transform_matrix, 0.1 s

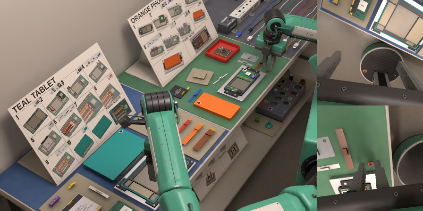R 345 -537 31, 1 -1 -100, -97 26 -1, 18. L 512 246 227, 0 0 -100, 0 -100 0, 110. Base. Camera 137 1173 1318, 28 -70 -66, -94 -34 -4
right matrix: -0.262 -0.965 0.010 0.345 -0.965 0.262 -0.007 -0.537 0.005 -0.011 -1.000 0.031; gripper: 0.018
left matrix: 1.000 0.000 -0.001 0.512 0.000 -1.000 0.002 0.246 -0.001 -0.002 -1.000 0.227; gripper: 0.110
base: 0.000 0.000 0.000

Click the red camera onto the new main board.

right matrix: -0.262 -0.965 0.009 0.345 -0.965 0.262 -0.007 -0.538 0.004 -0.010 -1.000 0.027
left matrix: 1.000 0.000 0.001 0.511 0.000 -1.000 0.001 0.246 0.001 -0.001 -1.000 0.227
